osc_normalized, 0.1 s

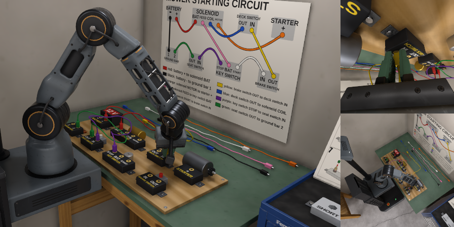R 399 -168 915, 25 42 -87, -87 50 -1, 12. Base. Camera -314 -972 1448, 62 70 -35, 76 -65 4

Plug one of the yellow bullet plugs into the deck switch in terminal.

[0.000, 0.000, -0.004, 0.000, 0.000, 0.000, 1.00, 0.000, 0.000, 0.000]
